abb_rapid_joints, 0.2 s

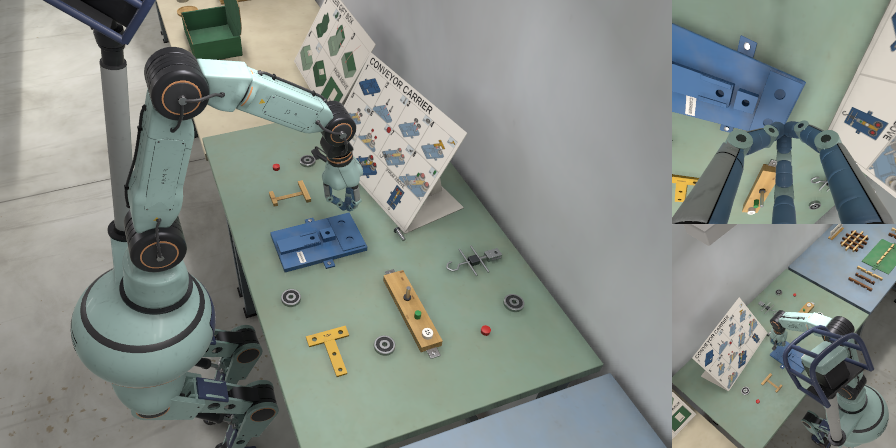R joints -2 1 113 0 48 9, 412 14 102, 12 1 -99, 99 -12 12, 0, tips 0 -7 147, 7 4 147, -6 4 147. Torso joints 176. Base. Camera 45 -961 1105, 23 66 -72, 94 -33 0
MoveAbsJ [-1.9,1.3,113.0,-0.4,48.0,8.8], vmax, fine, tool0;
g_MoveTo 0.0;
Set_thumb [0.0,-7.0,147.2];
Set_index [6.6,3.6,147.1];
Set_middle [-6.3,3.9,147.0];
Set_torso [176.1];
Set_base [0.0,0.0,0.0];

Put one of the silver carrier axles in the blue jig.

MoveAbsJ [-0.6,2.5,110.4,0.6,49.2,8.4], vmax, fine, tool0;
Set_thumb [0.0,-8.0,146.2];
Set_index [6.6,3.6,146.1];
Set_middle [-6.3,3.9,146.0];
